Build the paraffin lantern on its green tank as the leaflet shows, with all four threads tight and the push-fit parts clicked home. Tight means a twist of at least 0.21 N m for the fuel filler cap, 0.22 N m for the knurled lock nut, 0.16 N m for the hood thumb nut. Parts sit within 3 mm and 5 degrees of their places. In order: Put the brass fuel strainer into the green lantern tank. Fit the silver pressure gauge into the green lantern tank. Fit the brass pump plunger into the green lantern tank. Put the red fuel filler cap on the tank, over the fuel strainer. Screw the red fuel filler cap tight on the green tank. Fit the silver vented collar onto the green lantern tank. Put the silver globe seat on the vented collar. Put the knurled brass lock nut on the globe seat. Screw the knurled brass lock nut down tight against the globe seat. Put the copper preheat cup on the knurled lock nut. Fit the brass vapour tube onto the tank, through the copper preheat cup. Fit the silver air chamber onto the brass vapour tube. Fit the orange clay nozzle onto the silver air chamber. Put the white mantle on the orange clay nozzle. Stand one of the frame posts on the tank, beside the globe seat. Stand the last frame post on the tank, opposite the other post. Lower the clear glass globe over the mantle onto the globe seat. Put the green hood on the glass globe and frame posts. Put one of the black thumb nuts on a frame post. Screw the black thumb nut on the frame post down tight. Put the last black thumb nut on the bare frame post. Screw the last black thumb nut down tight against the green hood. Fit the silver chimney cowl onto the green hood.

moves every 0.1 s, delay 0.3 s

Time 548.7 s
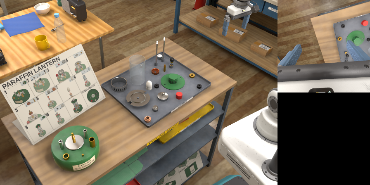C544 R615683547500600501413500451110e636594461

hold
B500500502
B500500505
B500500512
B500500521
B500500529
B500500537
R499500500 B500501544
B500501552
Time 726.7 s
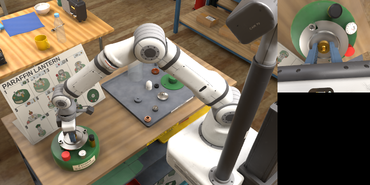C544 R436737435499600500489500401027e511623435

R499502500500535500500
R499502500500520500500
R499502500500513500500
R499502500500511500500
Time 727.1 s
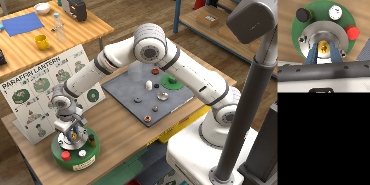C544 R436737435500600500433500426027e511623435

R499502500500511500500
R499502500500512500500
R499502500500519500500
R499502500500525500500
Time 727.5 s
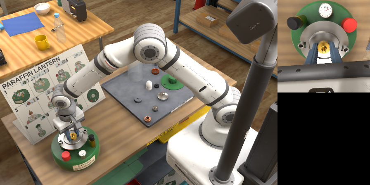C544 R436737435500600500423500436027e511624435

R499502500500522500500
R500502500500516500500
R500502501500512500500
R500502501500511500500
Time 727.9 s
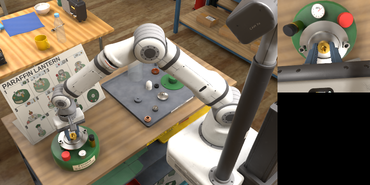C544 R436737434500600500408500461027e511624435

R500502501500511500500
R500502501500512500500
R500500500500498500500
hold
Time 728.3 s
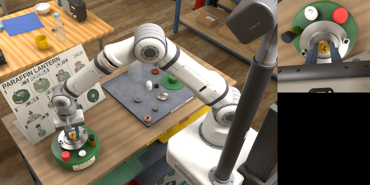C544 R436737434499600500404499473027e511623435

hold
hold
hold
R500500500500506500500
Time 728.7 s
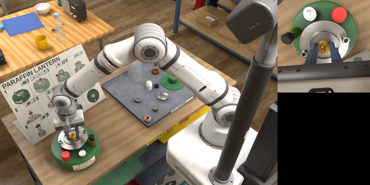C544 R436737435499600500403499474027e511623435

R500500500500513500500
R500500500500512500500
hold
hold
R500500500500502500511
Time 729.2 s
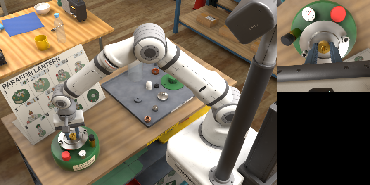C544 R435737434499600500401499484027e511623435

hold
hold
hold
hold
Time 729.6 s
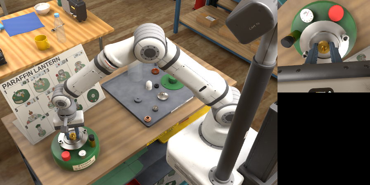C544 R435737434499600500401499485029e511623435

hold
R500490500
R501479502
R505468508
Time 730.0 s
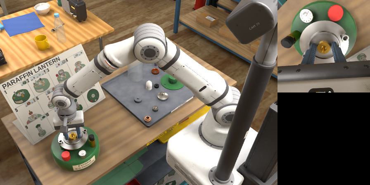C544 R436737434499600500401499486038e511623435

R511466516
R520474529500497500500
R527486540500494500520
R531495546500494499500
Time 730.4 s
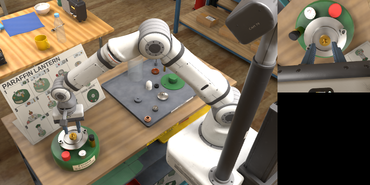C544 R438724439499600500401499486038e517617436

R531497547500495499500
R531498546500495500500
R532498546500494500500
R532499546500494500500
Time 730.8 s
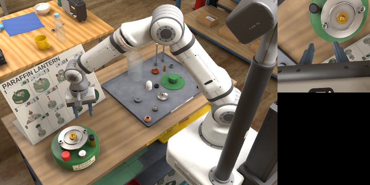C544 R450722456499600500402499478055e526611444

R531499546500495499500
R531499546501495499500
R531498546501495500500
R532498547500495500500
